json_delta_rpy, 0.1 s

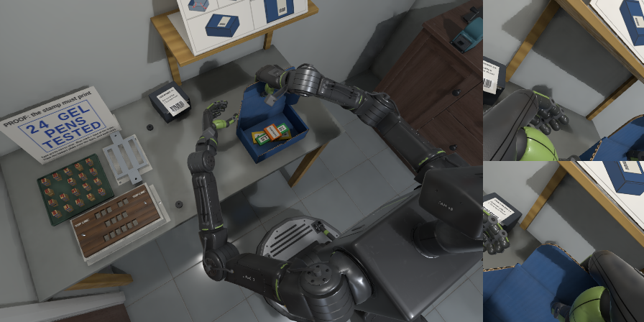R 609 -7 951, 18 0 -98, 98 12 18, 0, tips 16 38 123, 21 51 125, 5 49 124, -13 47 122, -27 49 109. L 613 112 919, 14 -96 -23, -99 -14 0, 42, tips 15 -21 124, 21 -78 126, 4 -78 125, -12 -79 121, -27 -81 109. Base. Camera 179 386 1668, 31 -26 -91, -53 -85 6

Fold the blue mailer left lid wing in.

{"left": {"position": {"x": -3.8, "y": -7.8, "z": 0.5}, "grip": 0.52, "thumb": {"thumb_x": 0.2, "thumb_y": 0.9, "thumb_z": -0.2}}}
